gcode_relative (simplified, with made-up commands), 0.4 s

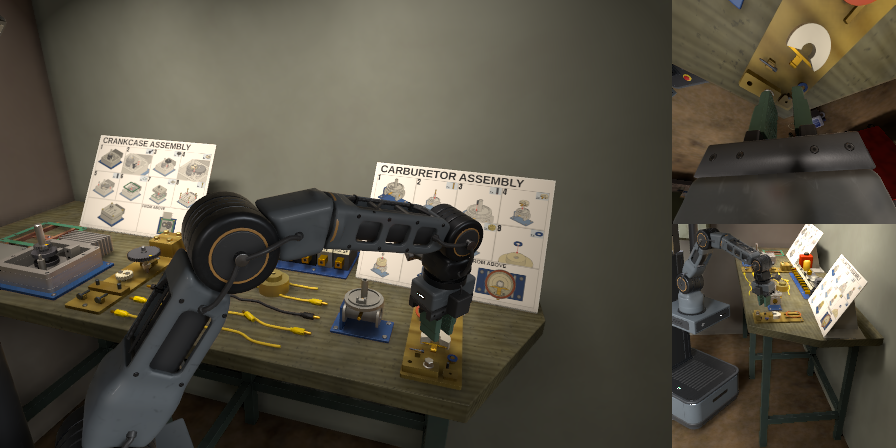R 575 -34 83, 7 8 -99, 100 -1 7, 22. Base. Camera 92 -457 514, 50 78 -37, 85 -53 2

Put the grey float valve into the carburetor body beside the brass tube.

G91 G1 X6.7 Y-29.4 Z-17.0 A-3.2 B2.4 C14.6 S21.8
